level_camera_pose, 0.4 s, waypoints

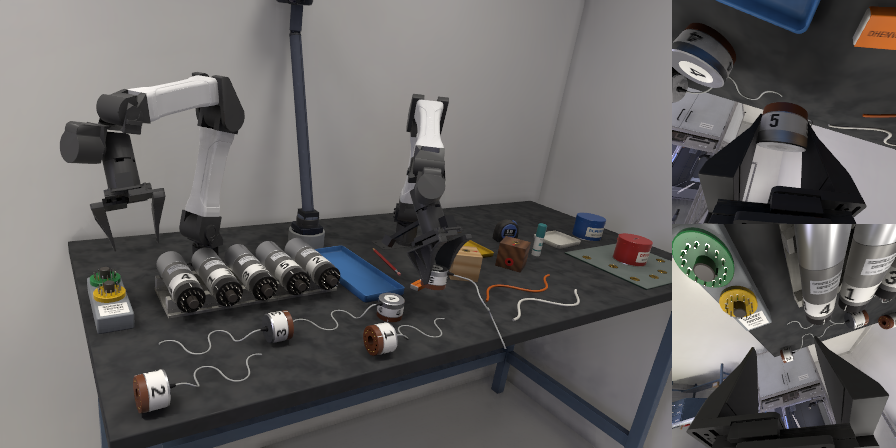R -347 397 933, 33 85 -40, 89 -14 43, 75. L 261 466 1044, 33 79 -52, 79 7 61, 54. Camera 541, 3 33 94, 100 -10 0
R413599483533585460589486543075 L565617511533579448579507561054

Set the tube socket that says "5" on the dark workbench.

R400609483526585453588499547075 L566630514538581454578499563044
